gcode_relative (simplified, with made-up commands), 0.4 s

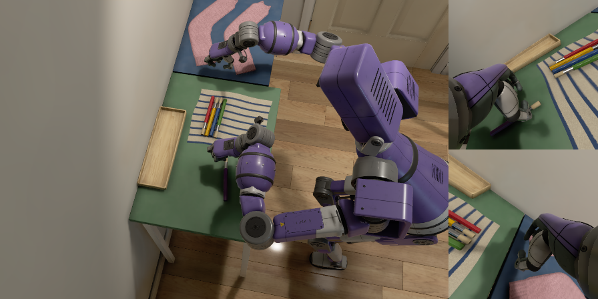R 636 -357 57, 0 0 -100, 100 0 0, 16, tips 17 25 106, 17 68 108, 7 44 74, -10 41 66. L 542 7 53, 7 0 -100, -99 -14 -7, 16, tips 17 -25 106, 17 -69 107, 7 -44 74, -10 -40 66. Base. Camera 385 613 1402, 11 -42 -90, -98 -21 -2

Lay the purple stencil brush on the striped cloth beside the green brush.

T1 G91 G1 X0.0 Y0.0 Z0.0 A0.0 B0.0 C0.0 S15.9
T2 G91 G1 X-16.6 Y54.9 Z-17.2 A0.0 B2.7 C2.8 S15.7
